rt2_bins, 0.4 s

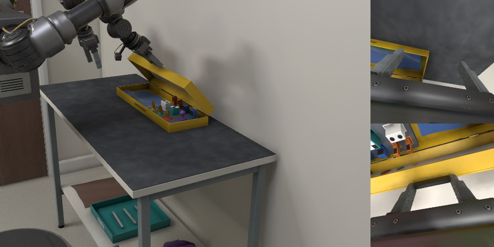R 640 -76 1001, 71 -8 -70, 12 99 1, 70. L 501 198 962, 25 -2 -97, 11 99 1, 110. Base. Camera -323 -1587 1436, 55 75 -36, 81 -59 2

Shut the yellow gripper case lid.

0 101 132 106 129 130 129 105 128 128 128 128 128 128 0 128 128 128
